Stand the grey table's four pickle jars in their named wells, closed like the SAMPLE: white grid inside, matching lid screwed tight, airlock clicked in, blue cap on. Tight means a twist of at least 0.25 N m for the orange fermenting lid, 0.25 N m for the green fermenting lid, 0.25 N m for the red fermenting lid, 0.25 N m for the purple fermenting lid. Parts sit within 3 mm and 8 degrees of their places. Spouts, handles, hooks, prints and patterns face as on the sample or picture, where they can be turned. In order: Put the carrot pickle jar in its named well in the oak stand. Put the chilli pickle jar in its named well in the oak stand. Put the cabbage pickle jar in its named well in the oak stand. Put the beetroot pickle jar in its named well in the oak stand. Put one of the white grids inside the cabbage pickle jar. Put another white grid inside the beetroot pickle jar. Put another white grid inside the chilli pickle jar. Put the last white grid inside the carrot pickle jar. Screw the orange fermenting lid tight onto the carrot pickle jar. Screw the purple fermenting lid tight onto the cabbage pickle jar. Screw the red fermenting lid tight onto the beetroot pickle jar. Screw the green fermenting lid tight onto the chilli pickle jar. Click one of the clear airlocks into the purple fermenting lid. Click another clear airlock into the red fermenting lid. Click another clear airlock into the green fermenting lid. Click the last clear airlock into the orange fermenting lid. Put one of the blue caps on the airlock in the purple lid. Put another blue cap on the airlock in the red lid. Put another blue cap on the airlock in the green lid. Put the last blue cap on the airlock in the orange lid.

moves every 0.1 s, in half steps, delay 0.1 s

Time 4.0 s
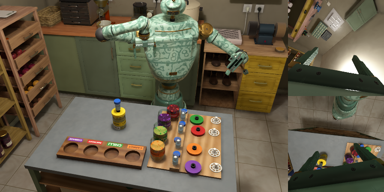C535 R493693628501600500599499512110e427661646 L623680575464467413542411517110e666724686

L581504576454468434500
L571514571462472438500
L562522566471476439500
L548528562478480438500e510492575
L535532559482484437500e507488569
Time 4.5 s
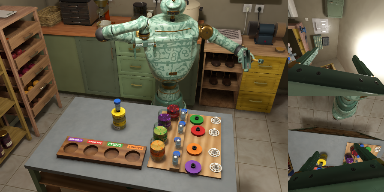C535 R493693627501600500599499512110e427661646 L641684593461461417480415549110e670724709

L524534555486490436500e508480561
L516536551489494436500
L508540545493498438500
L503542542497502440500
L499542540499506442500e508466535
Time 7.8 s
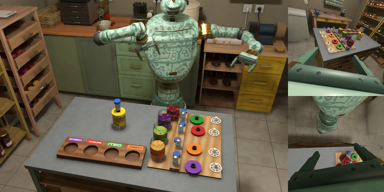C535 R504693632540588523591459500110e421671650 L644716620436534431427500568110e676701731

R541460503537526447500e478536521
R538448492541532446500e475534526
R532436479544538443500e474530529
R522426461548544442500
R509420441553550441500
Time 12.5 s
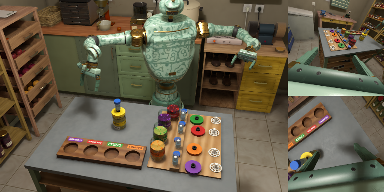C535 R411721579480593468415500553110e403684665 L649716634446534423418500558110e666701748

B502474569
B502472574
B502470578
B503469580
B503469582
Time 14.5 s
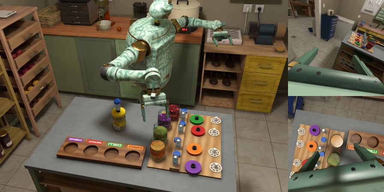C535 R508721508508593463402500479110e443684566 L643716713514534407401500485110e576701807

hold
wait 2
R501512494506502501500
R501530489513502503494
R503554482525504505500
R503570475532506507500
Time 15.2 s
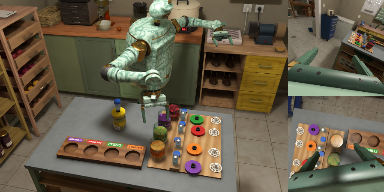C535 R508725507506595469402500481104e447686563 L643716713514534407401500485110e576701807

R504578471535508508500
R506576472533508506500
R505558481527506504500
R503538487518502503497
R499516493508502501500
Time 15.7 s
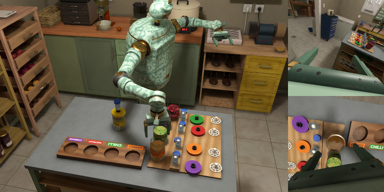C535 R509743500501600497401500486104e464694557 L643716713514534407401500485110e576701807

R500504497
hold
hold
hold
hold
hold
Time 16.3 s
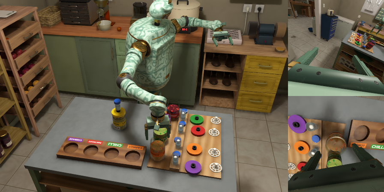C535 R510744500501600500401500487101e465694557 L643716713514534407401500485110e576701807

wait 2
R500512500
R499526498
R500546497
R500558497502498499500
R500560500
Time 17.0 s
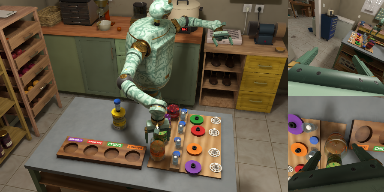C535 R510753499501600500401501486101e467697557 L643716713514534407401500485110e576701807

R497552500
R498536501
R500522500
hold
R500502500
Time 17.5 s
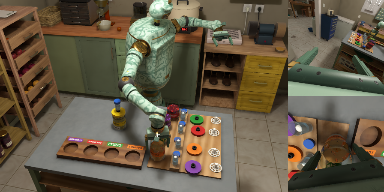C535 R510762499501600500401501486101e468700558 L643716713514534407401500485110e576701807

hold
R498498501500500500460
R498498501500500500460
R500500500500500500460
R500500500500500500490
R500500500500500500490
R500500500500500500490
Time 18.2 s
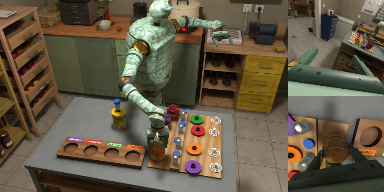C535 R510762499501600500401501486079e468700558 L643716713514534407401500485110e576701807

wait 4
R500494500
R500486500
R500476500
R498468501500502500500
R484462500498506501500
R470454498498512501500
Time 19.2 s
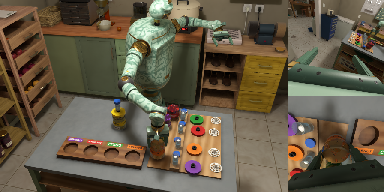C535 R508756499500600500401500489079e466698558 L643716713514534407401500485110e576701807

R455458498500518503500
R449466498501522502500
R459482497500518500500
R475492497500512500500
R488498502500506500500
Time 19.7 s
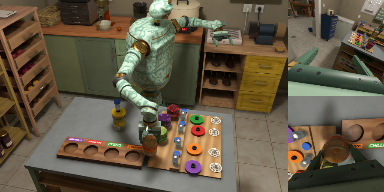C535 R499751498500600501400500503079e460694559 L643716713514534407401500485110e576701807

hold
hold
hold
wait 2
R501492502
hold
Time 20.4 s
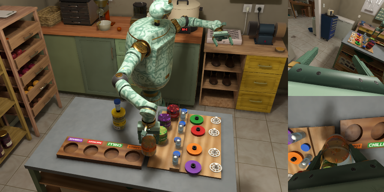C535 R498752498500600501400500504079e459694559 L643716713514534407401500485110e576701807

hold
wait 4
R487496500
R472496497
R449496495
R430498493499500498500
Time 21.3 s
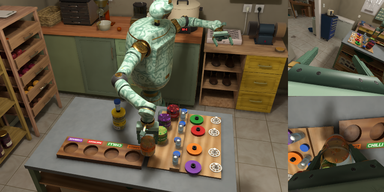C535 R495752498500600501400500504079e456693560 L643716713514534407401500485110e576701807

R423500491
R426500491
R445502493500500500500
R463504496
R482508500
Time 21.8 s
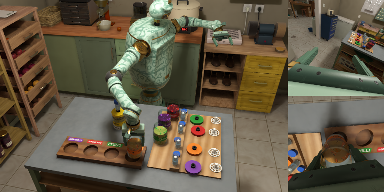C535 R477754495501600500400501504079e450690562 L643716713514534407401500485110e576701807

R487510500500500500500
R496512501
R498514501
R500516503
R500518503
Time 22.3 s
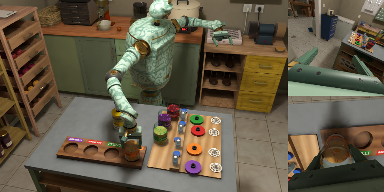C535 R475758495501600500400501504079e450691562 L643716713514534407401500485110e576701807

R500518503
R498518501
R498508501
hold
hold
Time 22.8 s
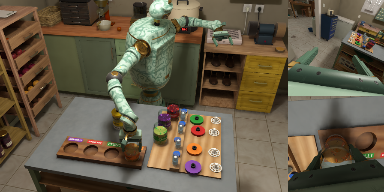C535 R475763495501600500400501504079e451693562 L643716713514534407401500485110e576701807

R500502500500500500523
hold
hold
hold
R498498501
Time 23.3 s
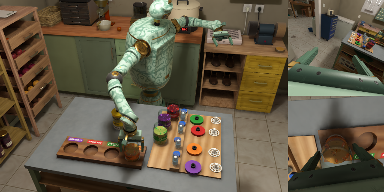C535 R475763495501600500400501504102e451693562 L643716713514534407401500485110e576701807

R500486503
R500470500
R500448500
R501434502500502500500
R510436510500508500500
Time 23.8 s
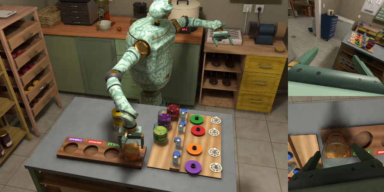C535 R476752495501600500400501505102e449690562 L643716713514534407401500485110e576701807

R522450518500514500500
R538468531500522500500
R549482540500530500500
R554490547501534502500
R555492548501536502500
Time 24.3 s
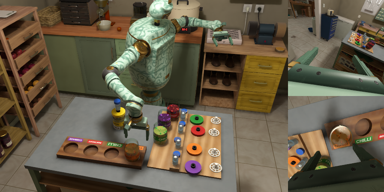C535 R487745505500600500404500529102e446686564 L643716713514534407401500485110e576701807

R555492548500536500500
R555490548500536500500
R555490548500536500500
R558494548500534500500
R556498547500534497500
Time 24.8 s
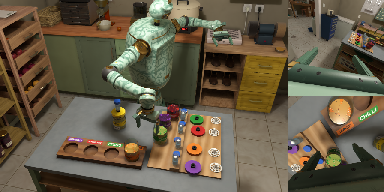C535 R500743516499600499417500555102e446686564 L643716713514534407401500485110e576701807

R551500543500534497500
R548502543500534500500
R547504542500532500500
R539504532502526499500
R526502523502518499500
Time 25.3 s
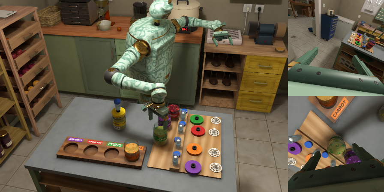C535 R513744527500600500437500578102e449689562 L643716713514534407401500485110e576701807

R512500511500508500500
hold
hold
R500500500
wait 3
R499500498
hold
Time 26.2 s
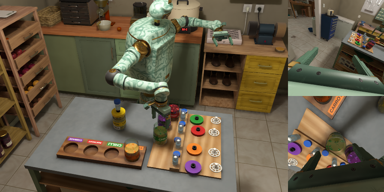C535 R514744528500600500438500579102e450690562 L643716713514534407401500485110e576701807

R500500500
hold
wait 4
R500512500
R500528500
R500546500502500499500
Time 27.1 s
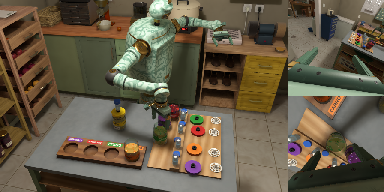C535 R514747528500600500438500579102e450690562 L643716713514534407401500485110e576701807

R499558498
R497560500
R498554501
R498538501
R498522501
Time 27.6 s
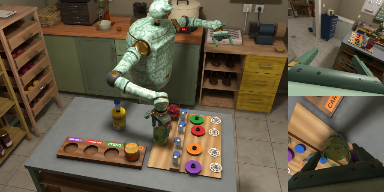C535 R514761528500600501439500579102e452693562 L643716713514534407401500485110e576701807

R500508500
R500502500
hold
R500498500499500498460
R500498500499500498460
R498500501500500500460
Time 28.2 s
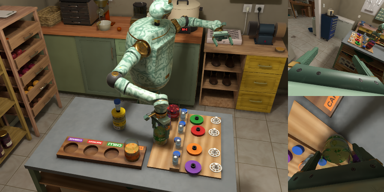C535 R514762528501600500439501579084e451693562 L643716713514534407401500485110e576701807

R500500500500500500490
R500500500500500500490
R500500500500500500490
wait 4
R500494500
R500486500
R500476500
R498466501500502500500
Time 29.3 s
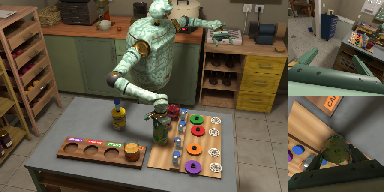C535 R515760528501600500439500579079e451693562 L643716713514534407401500485110e576702807

R492444499500508500500
R483424496500514500500
R472406492500522500500
R464398491500528500500
R459392487499532498500
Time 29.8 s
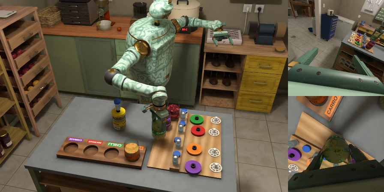C535 R510744527500600501449500586079e447687563 L643716713514534407401500485110e576701807

R453396487499534498500
R440404484500536500500
R427416480498536501500
R413434476498536501500
R404450475498538501500e462472529
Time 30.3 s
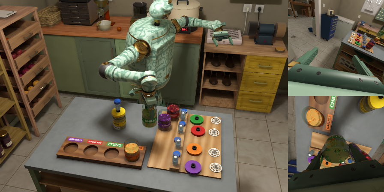C535 R492720522501600500480500598079e439678569 L643716713514534407401500485110e576701807

R398470473500536500500e461474532
R395486472500534500500e464476532
R396504474498534501500
R404520478498536501500
R420542481500538503500
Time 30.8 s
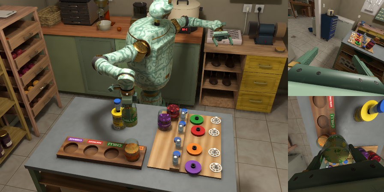C535 R466719515501600500513500599079e430673577 L643716713514534407401500485110e576701807

R435560484500538503500
R458580490498536501500
R473594496498534501500
R488594502501530502500
R498588504501528502500
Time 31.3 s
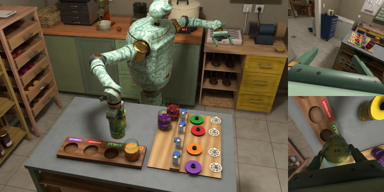C535 R456739512500600500542500591079e428675578 L643716713514534407401500485110e576701807

R503566503500520500500
R505538503500512500500e505514493
R503514503500506500500
hold
hold
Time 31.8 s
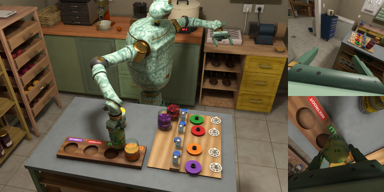C535 R456752512500600500554500584079e429677576 L643716713514534407401500485110e576702807

hold
hold
hold
R501494502
hold
R501494502
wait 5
R492496494
R482496481
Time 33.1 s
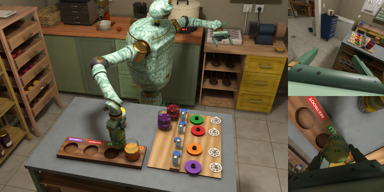C535 R455752511500600500554499584079e429678576 L643716713514534407401500485110e576702807

R467498465
R458502455499500498500
R463504461
R476504473
R486506486
